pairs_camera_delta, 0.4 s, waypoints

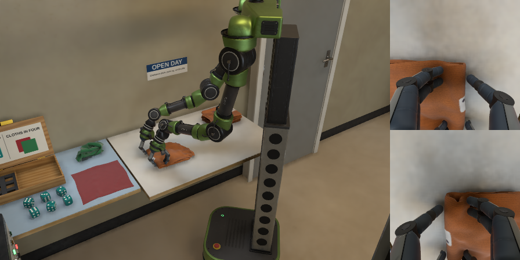R -273 121 2029, 7 83 55, 81 -37 46, 44, tips 0 -31 145, 12 30 146, -12 30 146. L -200 185 1922, 7 84 54, -92 27 -30, 43, tips 0 31 146, 12 -30 147, -12 -29 147. Base. Camera 1981, -1 -85 -52

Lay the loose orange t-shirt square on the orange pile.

R: position x=+0 y=+5 z=+3 rotation rx=-0.4 ry=-0.1 rz=+0.2 grip=+1 thumb thumb_x=+0 thumb_y=+0 thumb_z=+0 index index_x=+0 index_y=+0 index_z=+1 middle middle_x=+0 middle_y=+0 middle_z=+1 | L: position x=+1 y=+4 z=+3 grip=+1 thumb thumb_x=+0 thumb_y=-1 thumb_z=+0 index index_x=+0 index_y=-1 index_z=-1 middle middle_x=+0 middle_y=-1 middle_z=+0 | base forward=+0 left=+0 turn_left=+0.0
